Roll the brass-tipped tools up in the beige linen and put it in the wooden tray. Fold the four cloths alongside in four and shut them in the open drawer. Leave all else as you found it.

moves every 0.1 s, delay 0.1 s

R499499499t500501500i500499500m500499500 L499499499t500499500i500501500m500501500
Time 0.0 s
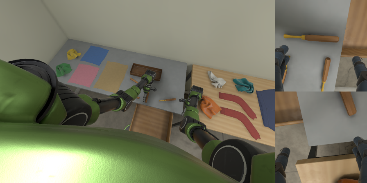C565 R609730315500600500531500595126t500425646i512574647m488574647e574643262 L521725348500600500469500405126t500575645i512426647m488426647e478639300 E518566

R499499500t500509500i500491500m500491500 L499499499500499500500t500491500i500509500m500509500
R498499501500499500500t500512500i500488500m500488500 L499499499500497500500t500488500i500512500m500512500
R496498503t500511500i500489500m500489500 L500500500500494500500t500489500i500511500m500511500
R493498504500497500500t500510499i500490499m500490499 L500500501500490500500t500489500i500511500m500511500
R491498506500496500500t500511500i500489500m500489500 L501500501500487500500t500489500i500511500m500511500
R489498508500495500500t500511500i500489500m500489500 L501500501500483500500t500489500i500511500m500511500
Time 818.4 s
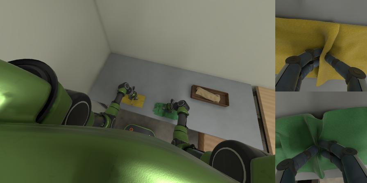C565 R572743311500600500595500470003t500485645i512504646m488506646e558651234 L489743342500600500596500472004t500516646i512495647m488496647e453651271 E518566

Lt500491497i500505497m500505497
Ri500499500m500498500 Lt500488496i500507496m500507496
R499502498t500504499i500498499m500498499
Rt500507498i500495498m500496498 Li500506497
R499503498t500509497i500494497m500495498
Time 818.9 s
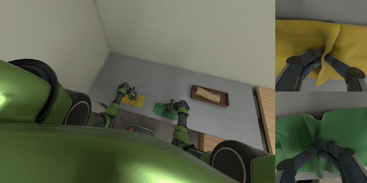C565 R572743310500600500595500470000t500486645i512501646m488502646e558651234 L489743342500600500596500472000t500515645i512497647m488497647e453650271 E518566

hold
Rm500496498
L499503498
hold
hold
hold
hold
R500503499
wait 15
R500501498 L498502498
R499498498 L498499498
R499493498 L499495498
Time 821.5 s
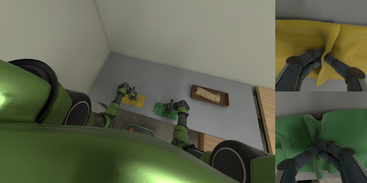C565 R572743310500600500595500470000t500486645i512501646m488502646e558651234 L489743342500600500596500472000t500514645i512497646m488497647e453651271 E518566

R499488499 L499489498
R499483499 L499483498
R500480499 L499479498
R500478499 L499478498
R500477499 L500478499500500501500
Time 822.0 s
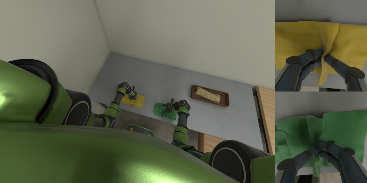C565 R572738310500600500595500470000t500487645i512501646m488502646e557651231 L488738341500600500596500472000t500514645i512497646m488497647e452651268 E518566

R500478499500500499500 L500478499
R500478500500500498500 L500478500
R500478500 L499478499500500501500
R499477499499500498500 L499478498
R500477499499500498500 L499478498501500501500
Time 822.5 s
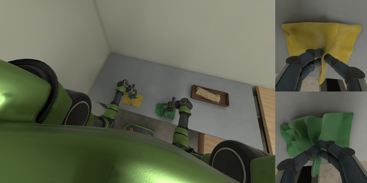C565 R572729310501600500595499470000t500487645i512501646m488502646e555651228 L488729341499600500596501472000t500514645i512497647m488497647e452651265 E518566

R500478498499500497500 L499478499501500501500
R501478499 L499477499501500502500
R500478498499500497500 L499478499
R501478499499500497500 L498478499500500502500
R501478498499499496500 L497478499500500502500
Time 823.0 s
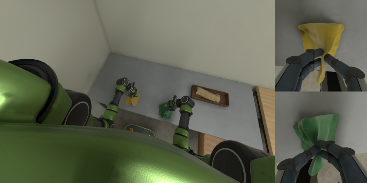C565 R573720310505600499595495470000t500487645i512501646m488502646e555651226 L488720341497600501596503472000t500514645i512496647m488497647e451651262 E518566

R504479497498499495500 L494479498500500503500
R506480495498500493500 L491480498501500503500
R510482494498500493500 L487483498501500504500
R511484493498500493500 L485484498501500504500
R513486492498500493500 L483486498501500503500
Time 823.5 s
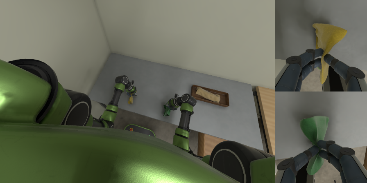C565 R575711309513599497595487471000t500487645i512501646m488502646e554650224 L485711340493600502596507472000t500514645i512496647m488497647e450651261 E518566

R515488492498500493500 L482488497501500503500
R515490492498500494500 L481489497501500503500
R516490492498499494500 L480490497501501503500
R515492491498499495500 L481492498501501503500
R513493492498500495500 L483493498
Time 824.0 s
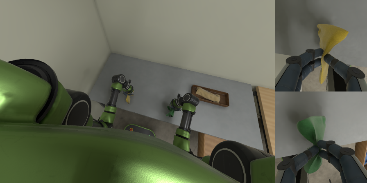C565 R582706305522597494593477472000t500487645i512501646m488502646e554650223 L477706340489599504595512472000t500514645i512496647m488497647e450650258 E518566

R510495494 L487495498500500502500
R507497496499500497500 L491496498500500502500
hold
L498499499
R500499499
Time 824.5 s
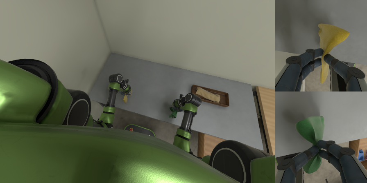C565 R585704303527596492592472473000t500487645i512501646m488502646e554650223 L472704340486599504595514472000t500514645i512496647m488497647e450650257 E518566

hold
hold
hold
hold
hold
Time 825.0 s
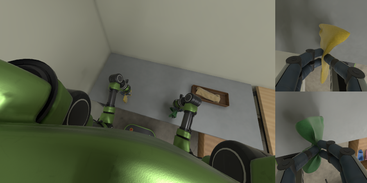C565 R585704303527596492592472473000t500487645i512501646m488502646e554650223 L472704340486599504595515472000t500514645i512496647m488497647e450650257 E518566

hold
hold
hold
hold
hold
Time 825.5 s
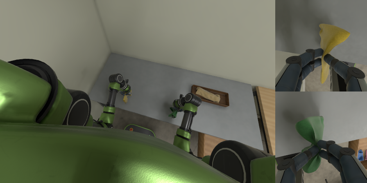C565 R585704303527596492592472473000t500487645i512501646m488502646e554650223 L472704340486599504595515472000t500514645i512496647m488497647e450650257 E518566

hold
hold
hold
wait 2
B498496500
B494488500
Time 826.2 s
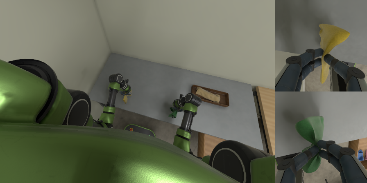C565 R585704303527596492592472473000t500487645i512501646m488502646e554650223 L472704340486599504595515472000t500514645i512496647m488497647e450650257 E518566

B490478501
B487469501
R504500495501500501500 B483460501
B480453501
B478448501
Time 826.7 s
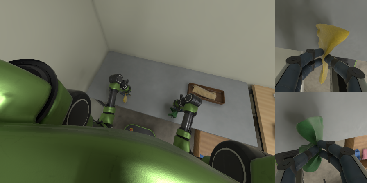C565 R586704303527596492592472473000t500487645i512501646m488502646e557650220 L473704339486599504595514472000t500514645i512496647m488497647e454650254 E518566

B476444501
B474441501
B473438502
B473437502
B473438501
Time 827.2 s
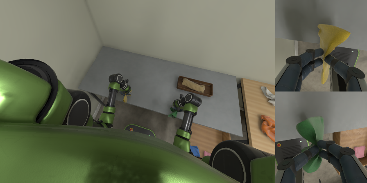C565 R585704303527596492592472473000t500487645i512501646m488502646e554650223 L472705339486599504595515472000t500514645i512496647m488497647e451650257 E518566

B474441501
B475444501
B478449501
B481455501
B484462501
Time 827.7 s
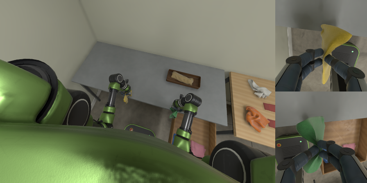C565 R585704304526596493592473473000t500487645i512501646m488502646e553650224 L472704340486599504595515472000t500514645i512496647m488497647e449650258 E518566

B487470501
B491479501
B494488501
B498494500
B499494500
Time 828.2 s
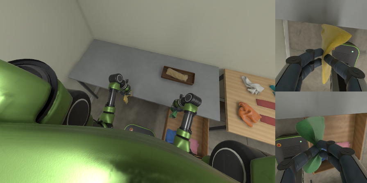C565 R584704304526596493592473473000t500487645i512501646m488502646e552650224 L471704340486599504595515472000t500514645i512496647m488497647e449650258 E518566

B499487500
B498477500
B497468499
B496461499
B495454500
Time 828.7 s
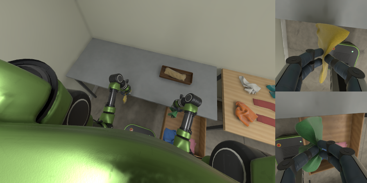C565 R587704302527596492592472473000t500487645i512501646m488502646e556650222 L474705339486599504595514472000t500514645i512496647m488497647e453650256 E518566

B495448500
B495444500
B495441500
B494437500
B493435499
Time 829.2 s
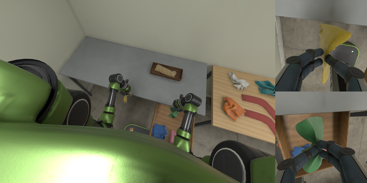C565 R586704303527596492592472473000t500487645i512501646m488502646e554650223 L472705340486599504595515472000t500514645i512496647m488497647e451650257 E518566

B493434499
B494434499
B494436500
B494439500
B494443500
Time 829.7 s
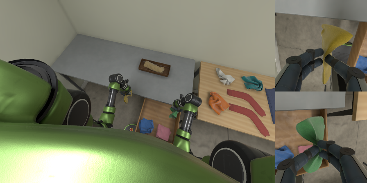C565 R585704304526596492592473473000t500487645i512501646m488502646e553650224 L472704340486599504595515472000t500514645i512496647m488497647e450650258 E518566

B495447500
B495453500
B496459499
B497467499
B498474500
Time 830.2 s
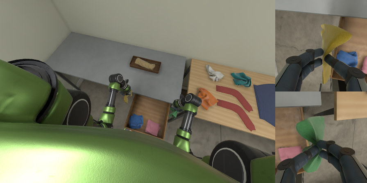C565 R585704304526596492592473473000t500487645i512501646m488502646e552650224 L472704340486599504595515472000t500514645i512496647m488497647e449650258 E518566

B498483500
B499491500
hold
hold
hold
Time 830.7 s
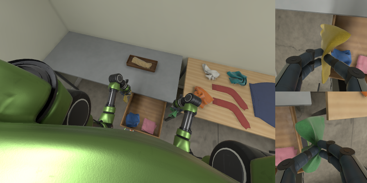C565 R585704304526596492592473473000t500487645i512501646m488502646e553650223 L472704340486599504595515472000t500514645i512496647m488497647e450650257 E518566

hold
hold
hold
hold
E490502
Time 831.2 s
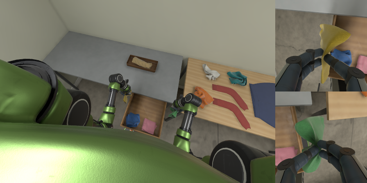C565 R585704303526596492592472473000t500487645i512501646m488502646e553650223 L472704340486599504595515472000t500514645i512496647m488497647e450650257 E518566

E468506
E443510
E431512
E442510
hold
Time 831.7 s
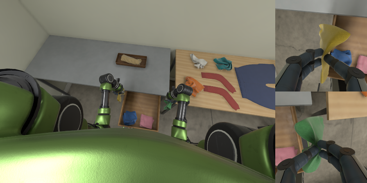C567 R568704322528596498596472494000t500487645i512501646m488502646e555650236 L450704332485599501599515494000t500514645i512496647m488497647e447650246 E505568

hold
hold
hold
hold
hold
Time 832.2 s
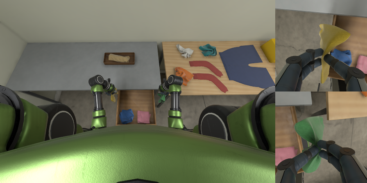C568 R561703327528596501596472502000t500487645i512501646m488502646e555650241 L442704327485599499599515502000t500514645i512496647m488497647e446650242 E500569

hold
hold
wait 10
R500503499e500503500 L500503499e500503500
R500510499e500510500 L500510499e500510500
R500519499e500518500 L500519499e500518500
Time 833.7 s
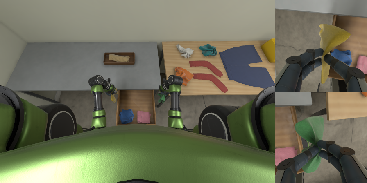C568 R561704327528596501596472502000t500487645i512501646m488502646e555650241 L442704327485599499599515502000t500514645i512496647m488497647e446650242 E500569

R500527499e500524500 L500527499e500524500
R500530499e500526500 L500530499e500526500
R500530499e500527500 L500530499e500527500
R500528499e500527500 L500528499e500527500
R500526499e500527500 L500526499e500527500
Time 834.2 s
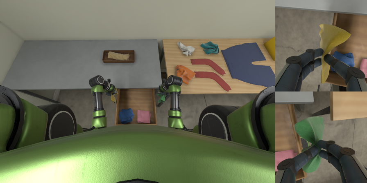C568 R561705327528596501596472502000t500487645i512501646m488502646e555648241 L442706327485599499599515502000t500514645i512496647m488497647e446649242 E500569

R500525499e500527500 L500525499e500527500
R500524499e500527500 L500523499e500527501
R500519499e500526501 L500518499e500526501
hold
L500504500
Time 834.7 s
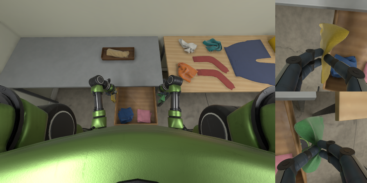C568 R561704327528596501596472502000t500487645i512501646m488502646e555650241 L442704327485599499599515502000t500514645i512496647m488497647e446650242 E500569

hold
hold
hold
hold
hold
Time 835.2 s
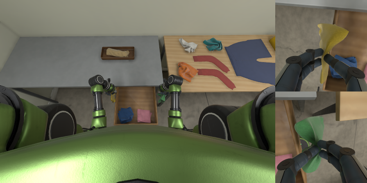C568 R561703327528596501596472502000t500487645i512501646m488502646e555650241 L442704327485599499599515502000t500514645i512496647m488497647e446650242 E500569

hold
L501501499
L503503499500500501500
L507507500500500502500
L510510501500500503500
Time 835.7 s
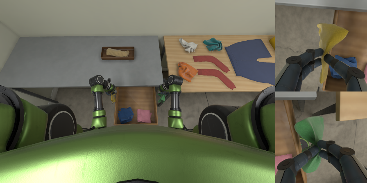C568 R561704327528596501596472502000t500487645i512501646m488502646e555650241 L442704327485599499599515502000t500514645i512496647m488497647e446650242 E500569

L513513502501500504500
L516515502501500505500
L518516501500500506500
L519516501500500506500
L519516501500500506500
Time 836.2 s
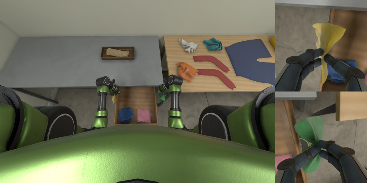C568 R561704327528596501596472502000t500487645i512501646m488502646e555650241 L449711328477597499597523502000t500514645i512496647m488497647e445650242 E500569

L519515501501500506500
L520515501501500506500
L520514501500500506500
L521514501500500506500
L521514500500501506500
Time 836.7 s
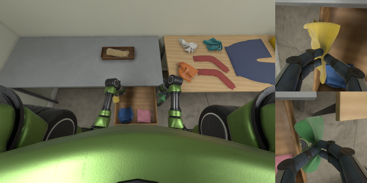C568 R561704327528596501596472502000t500487645i512501646m488502646e555650241 L456717329469595499595531502000t500514645i512496647m488497647e444650244 E500569

L521514500500501506500
L521514500500500506500
L520514500500500506500
L520514499500500506500
L520515499500500506500
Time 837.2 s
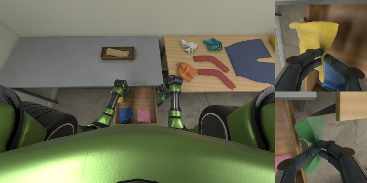C568 R561704327528596501596472502000t500487645i512501646m488502646e555650241 L465723329460592499592540502000t500514645i512496647m488497647e445650248 E500569

L519515500501500506500
L518516499500500506500
L518516499500500506500
L518517499500500505500
L518517500500500505500
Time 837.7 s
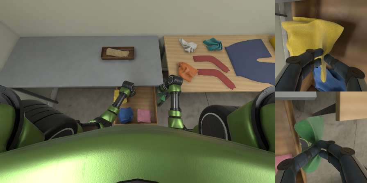C568 R561704327528596501596472502000t500487645i512501646m488502646e555650241 L472730329451587499587549502000t500514645i512496647m488497647e447650254 E500569

L517518500500500505500
L517517499500500505500
L517518499500500505500
L517517499500500505500
L517517499500500505500
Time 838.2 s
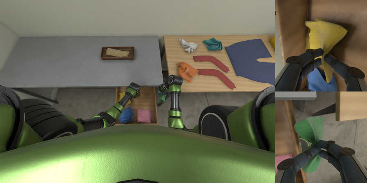C568 R561704327528596501596472502000t500487645i512501646m488502646e555650241 L479737329444583499583556502000t500513645i512496647m488497647e452649261 E500569

L517517499500500505500
L517517499500500505500
L517517500501500504500
L516516500501500504500
L514514499500500503500
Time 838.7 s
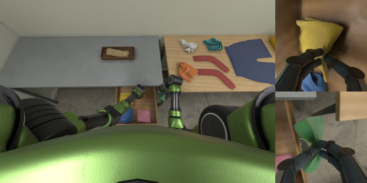C568 R561704327528596501596472502000t500487645i512501646m488502646e555650241 L486745329438579499579562502000t500513645i512496647m488497647e461646270 E500569

L511511499
L507507499500500501500
hold
hold
L500500499500500500500
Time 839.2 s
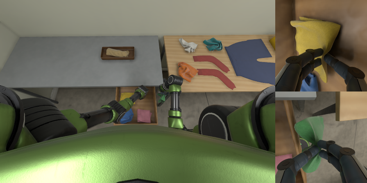C568 R560704327527596501596473502000t500487645i512501646m488502646e555650241 L490749329436577499577564502000t500513645i512496647m488497647e468643276 E500569

hold
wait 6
L500498499t500492497i500506497m500506497
L501497499t500497498i500499499m500499499
L502497499t500506500i500487500m500487500
L502496499t500511500i500481500m500481500
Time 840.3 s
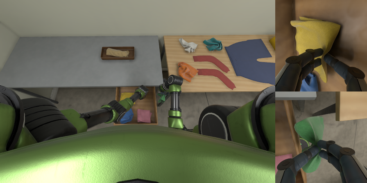C568 R560704327527596501596473502000t500487645i512501646m488502646e555650241 L491748329436577499577564502001t500513645i512495646m488495647e468643277 E500569

L503496500t500512501i500482500m500482500
L502496500i500489500
L502496499t500503500
L502496499
hold
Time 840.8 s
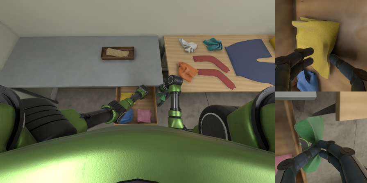C568 R560704327527596501596473502000t500487645i512501646m488502646e555650241 L492747329436577499577564502032t500525645i512476646m488476646e468643276 E500569

hold
hold
L502498500
L504496500
L508493499
L512489499
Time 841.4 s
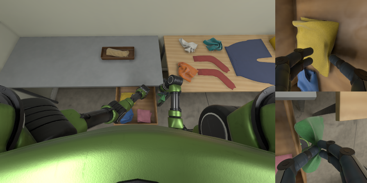C568 R560704327527596501596473502000t500487645i512501646m488502646e555650241 L493746330436577499577564502032t500525645i512476646m488476646e468643276 E500569

L514484499
L514480500
L507476500500500497500
L499474499500500494500
L490474498500500491500
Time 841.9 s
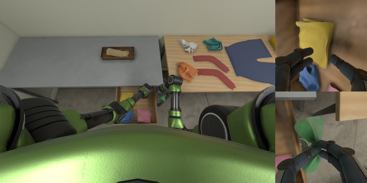C568 R560704327527596501596473502000t500487645i512501646m488502646e554650241 L498739330437578499578563502032t500525645i512476646m488476646e466644273 E500569

L484476498500500491500
L480478498500500491500
L478479498500500492500
L477480497501500492500
L477481497501500492500
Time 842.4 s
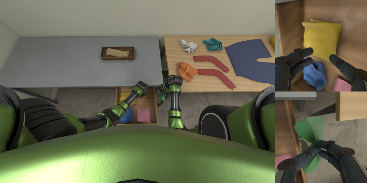C568 R561704327527596501596473502000t500487645i512501646m488502646e555650241 L492730329447585499585553501032t500525645i512476646m488476646e457648264 E500569

L476482497501500491500
L476483498500500491500
L475484498500500491500
L475485498500500491500
L474486497500500490500
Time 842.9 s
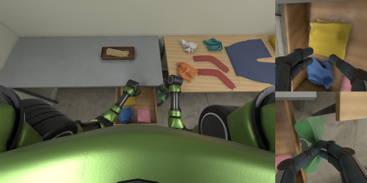C568 R561704327527596501596473502000t500487645i512501646m488502646e555650241 L483723329459591499591541502032t500525645i512476646m488476646e448650255 E500569

L474486497500500490500
L473486497501500490500
L473487497501500491500
L473488497501500491500
L473489498500500491500
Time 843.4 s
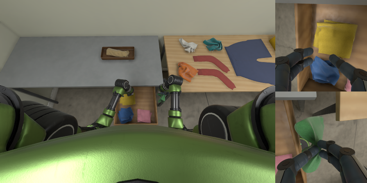C568 R561704327527596501596473502000t500487645i512501646m488502646e555650241 L471717328474597500597526502032t500525645i512476646m488476646e444650245 E500569

L473490498500500491500
L472491498500500491500
L472492497500500491500
L472493497500500492500
L474494497500500492500
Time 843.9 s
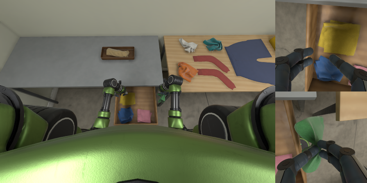C568 R561704327527596501596473502000t500487645i512501646m488502646e555650241 L460713327488599500599512502032t500525645i512476646m488476646e445650241 E500569

L477495498500500493500
L482497498500500495500
L488498499500500497500
L493499499
L497499499
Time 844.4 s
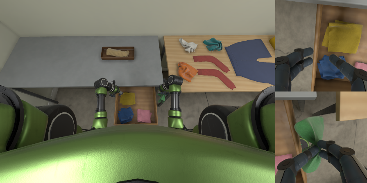C568 R561704327528596501596472502000t500487645i512501646m488502646e555650241 L452711327496600500600504502032t500525645i512476646m488476646e446650241 E500569

hold
hold
R498500499 L499499499
R496501499 L498498499
R491503500500500499500 L495497499
R487506500 L492496499
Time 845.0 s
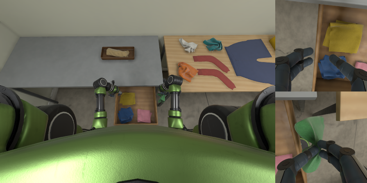C568 R560704327528596501596472502000t500487645i512501646m488502646e555650241 L451711327496600500600504502032t500525645i512476646m488476646e446650241 E500569

R483508501500500498500 L490496498
R481509501500500498500 L489495498
R479510501500500498500 L489495498500500501500
R478510501501500498500 L489495498
R478511501501500498500 L489495499
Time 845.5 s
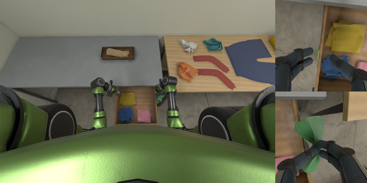C568 R553707328530595501595470502000t500487645i512501646m488502646e556650242 L448710326496600500600504502032t500525645i512476646m488476646e447650241 E500569

R479511501501500498500 L489495499
R479511501500500497500 L491495499500500501500
R479512500500500497500 L492496498
R479512501500500497500 L492496498
R479513500500500497500 L492496498500500501500
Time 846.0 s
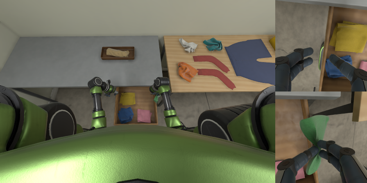C568 R545712329534594501594466502000t500487645i512501646m488502646e556650244 L444708326495600500600505502032t500525645i512476646m488476646e447650242 E500569

R480513500500500496500 L493496498
R480513500501500496500 L494496498
R480513500501500496500 L494496498
R480514500501500496500 L494496498500500501500
R480514500500500496500 L495497498
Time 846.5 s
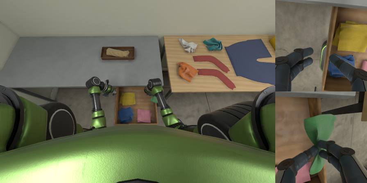C568 R535718329540591501591460502000t500487645i512501646m488502646e556650248 L440706326494600500600506502032t500525645i512476646m488476646e447650242 E500569

R481514501500500496500 L495497498
R481514500500500496500 L496498498
R481515500500500496500 L496498499500500501500
R481515499500500496500 L497498499
R482516499501499496500 L498498499
